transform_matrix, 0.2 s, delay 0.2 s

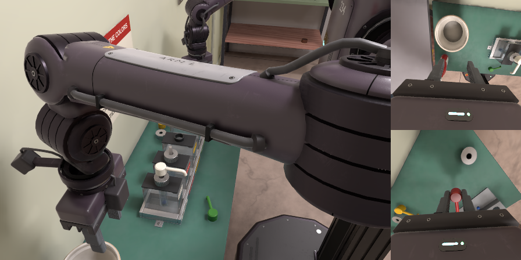R 494 -365 812, 0 0 -100, -68 -73 0, 25. L 484 405 994, 0 0 -100, 0 -100 0, 51. Base. Camera 285 657 1434, 16 -76 -63, -98 -21 0
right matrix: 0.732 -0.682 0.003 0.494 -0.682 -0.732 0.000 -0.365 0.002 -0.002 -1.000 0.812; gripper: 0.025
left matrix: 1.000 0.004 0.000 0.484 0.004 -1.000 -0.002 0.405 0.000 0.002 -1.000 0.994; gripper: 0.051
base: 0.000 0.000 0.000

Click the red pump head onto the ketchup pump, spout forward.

right matrix: 0.815 -0.580 0.003 0.490 -0.580 -0.815 -0.001 -0.281 0.002 -0.001 -1.000 0.849; gripper: 0.001
left matrix: 1.000 0.004 0.000 0.484 0.004 -1.000 -0.002 0.406 0.000 0.002 -1.000 0.994
